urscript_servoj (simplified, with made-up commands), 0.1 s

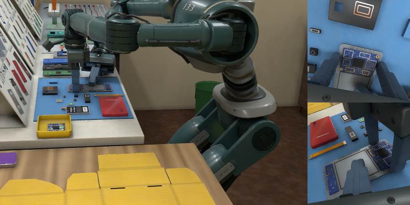R joints 81 51 -104 122 -111 11 4, 409 -5 18, 26 86 -43, 96 -29 1, 0. L joints 92 15 -93 87 -87 87 -108, 463 11 16, -1 0 -100, 0 -100 0, 65. Torso joints 254. Base. Camera 507 1454 487, -19 -92 -34, -98 19 5
right: servoj([1.4169, 0.8847, -1.8209, 2.1293, -1.9401, 0.1923, 0.0779])
right: rq_move(255)
left: servoj([1.6094, 0.2616, -1.6291, 1.5200, -1.5220, 1.5250, -1.8864])
left: rq_move(104)
set_torso([0.254])
set_base([0.000, 0.000, 0.0000])

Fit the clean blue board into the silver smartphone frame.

right: servoj([1.4146, 0.8732, -1.8373, 2.1151, -1.9348, 0.2169, 0.0779])
left: servoj([1.6159, 0.2629, -1.6225, 1.5162, -1.5136, 1.5319, -1.8924])
set_torso([0.253])
